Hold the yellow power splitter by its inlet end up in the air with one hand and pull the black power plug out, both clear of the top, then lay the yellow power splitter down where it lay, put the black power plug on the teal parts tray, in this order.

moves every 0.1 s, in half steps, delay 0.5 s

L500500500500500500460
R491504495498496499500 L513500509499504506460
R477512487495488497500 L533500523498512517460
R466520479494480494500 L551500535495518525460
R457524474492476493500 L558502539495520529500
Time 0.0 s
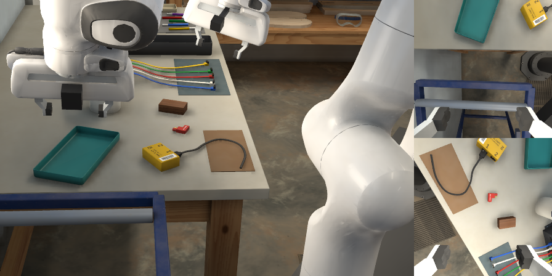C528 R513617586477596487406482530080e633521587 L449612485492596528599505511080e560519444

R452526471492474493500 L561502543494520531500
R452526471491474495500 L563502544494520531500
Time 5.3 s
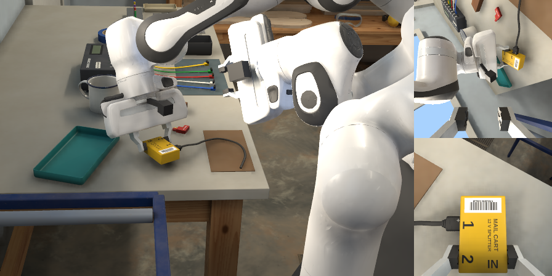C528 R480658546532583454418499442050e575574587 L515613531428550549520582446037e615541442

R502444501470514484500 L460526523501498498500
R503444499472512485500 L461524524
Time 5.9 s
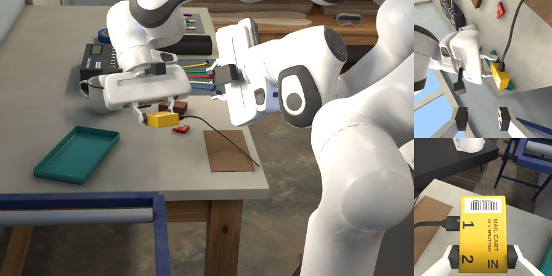C528 R481641546535558427410498456050e576574596 L506618536427550547521582447037e605537458

R501500498
L500500500
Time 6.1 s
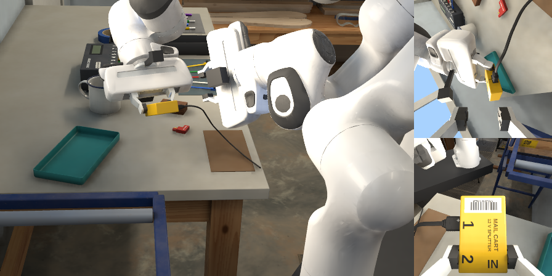C528 R481635546535549420409499459050e576573599 L503620538427550547522582447037e601537464

hold
R500500500
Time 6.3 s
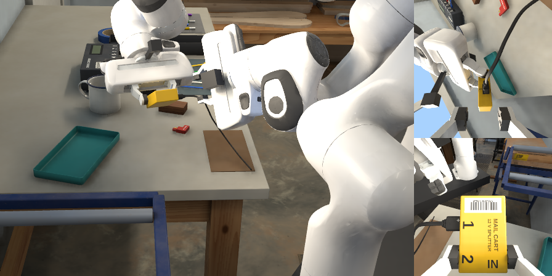C528 R481631546534543416407500462050e577573600 L501621539427550547521582447037e599537467

hold
hold
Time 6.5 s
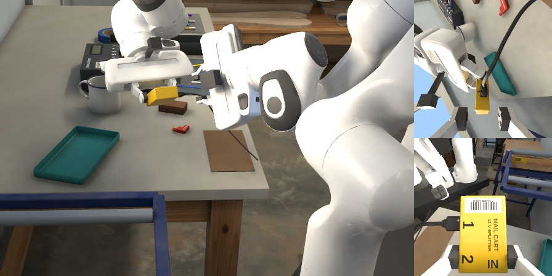C528 R481631546535542416408500462050e577573600 L501621539427550547521582447037e599537467

hold
hold
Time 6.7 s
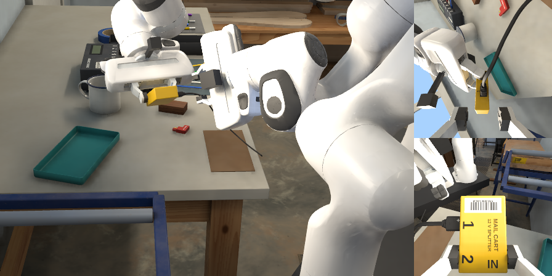C528 R481631546534542416408500462050e577573600 L501621539427550547521582447037e598537467

hold
hold
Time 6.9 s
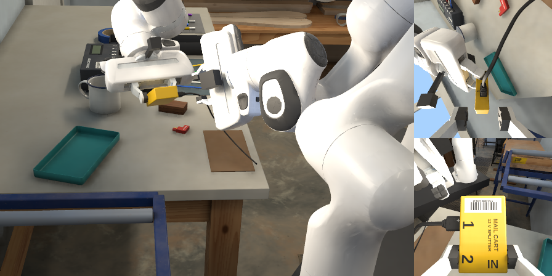C528 R481631546534542416408500462050e577573600 L501621539427550547521582447037e598537467

hold
hold
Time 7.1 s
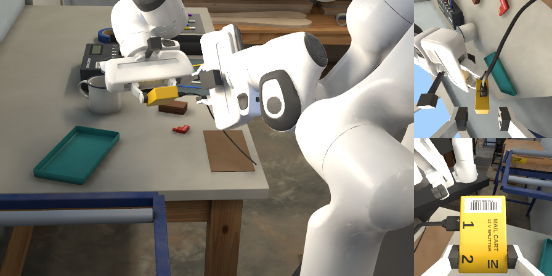C528 R481631546534542416408500462050e577573600 L501621539427550547521582447037e598537467

hold
hold
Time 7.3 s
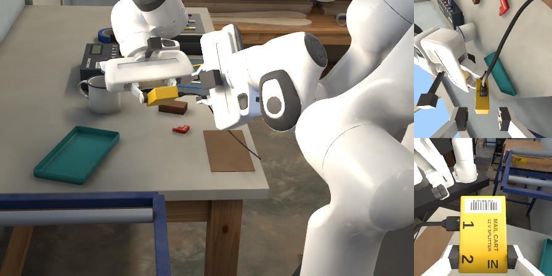C528 R481631546534542416408500462050e577573600 L501621539427550547521582447037e598537467

hold
hold
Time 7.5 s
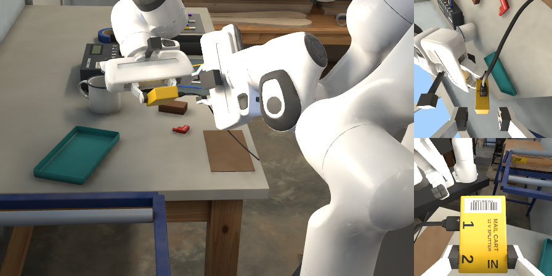C528 R481631546534542416408500462050e577573600 L501621539427550547521582447037e598537467

hold
hold
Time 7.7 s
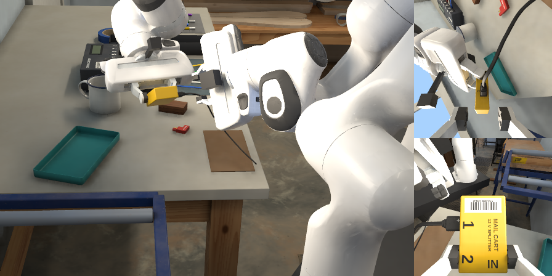C528 R481631546534542416408500462050e577573600 L501621539427550547521582447037e598537467

hold
hold
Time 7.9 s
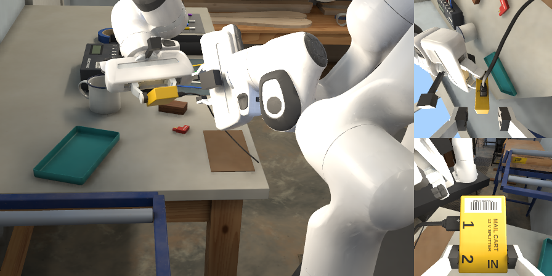C528 R481631546534542416408500462050e577573600 L501621539427550547521582447037e598537467

hold
hold
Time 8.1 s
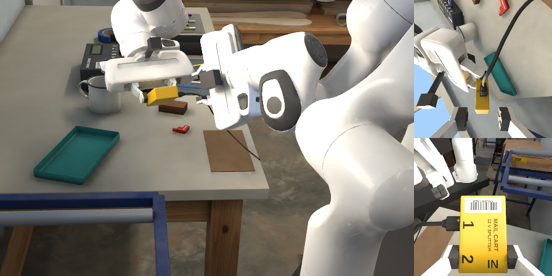C528 R481631546534542416408500462050e577573600 L501621539427550547521582447037e598537467

hold
L487508507500500500494
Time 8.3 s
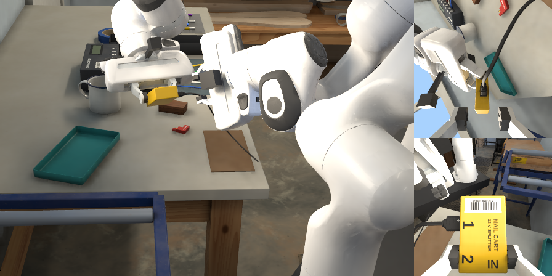C528 R481631546534542416408500462050e577573600 L501621539427550547521582447037e598537467

L473516515
L466522520
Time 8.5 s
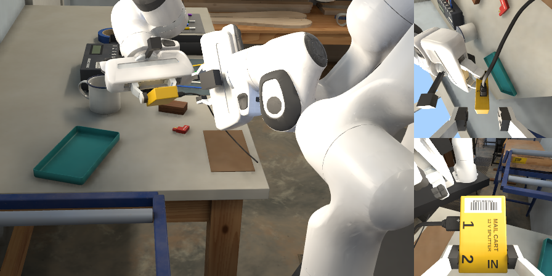C528 R481631546534542416408500462050e577573600 L501621539427550547521582447037e598537467

L469522519
L472518517501500498500
L480514512
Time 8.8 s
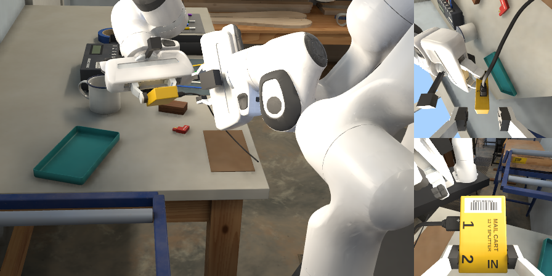C528 R481631546534542416408500462050e577573600 L501622540427550547521582447037e597537468

L490508506
hold
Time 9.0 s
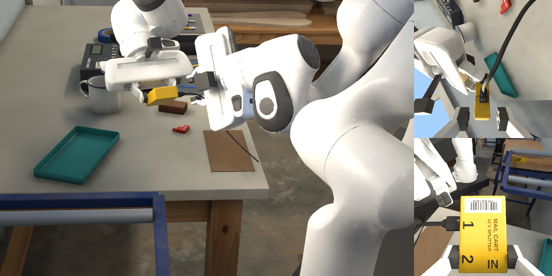C528 R481631546534542416408500462050e577573600 L497624542427549547521582447031e594538473

hold
L500500500500500500470
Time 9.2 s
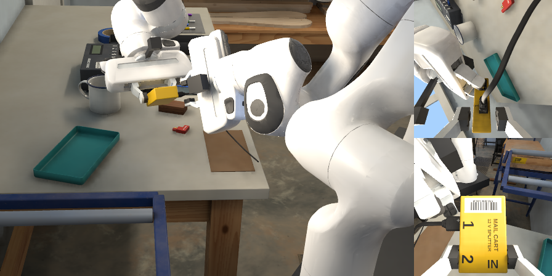C528 R481631546534542416408500462050e577573600 L494626544427550547522582447031e591539477

hold
hold
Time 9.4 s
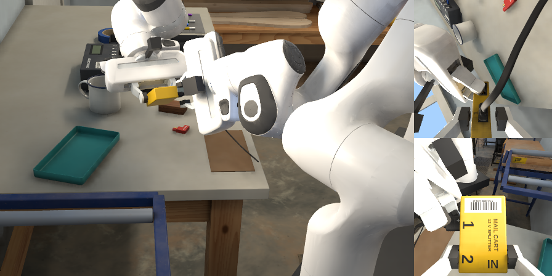C528 R481631546534542416408500462050e577573600 L492627545427550547522582447031e590540479

hold
hold
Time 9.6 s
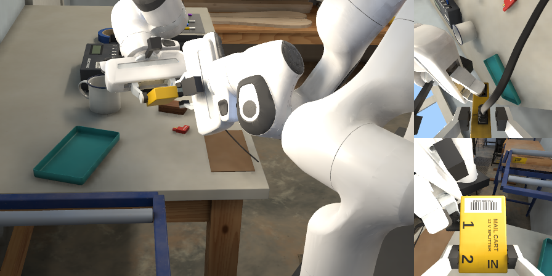C528 R481631546534542416408500462050e577573600 L492627545427550547522582447031e589540479

hold
hold
hold
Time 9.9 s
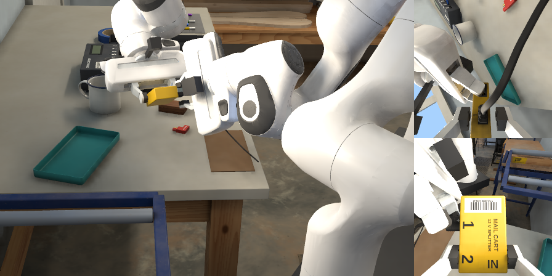C528 R481631546534542416408500462050e577573600 L492627545427550547522582447027e589540479

L508498502
L517498507
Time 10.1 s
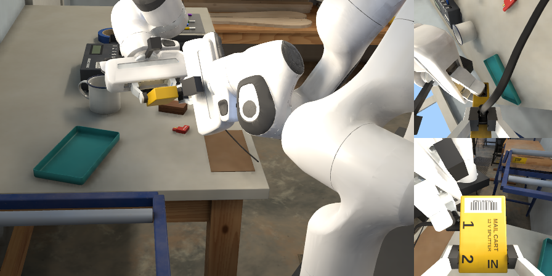C528 R481631546534542416408500462050e577573600 L492627545427550547522582447009e589540479

R499500502500502500500 L524498511
L529498514
L537498516
L545498518
